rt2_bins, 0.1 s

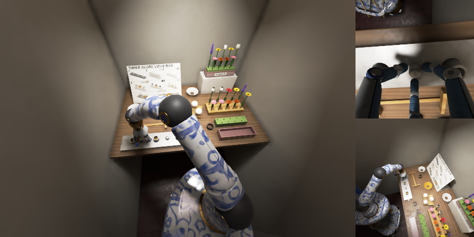R 352 446 41, 2 0 -100, 31 95 1, 33, tips 0 -24 146, 21 12 147, -22 12 146. Base. Camera 14 164 754, 61 11 -79, 17 -98 0

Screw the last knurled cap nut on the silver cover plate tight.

0 128 128 128 128 128 172 196 128 128 128 128 128 128 128 128 128 128 128 128
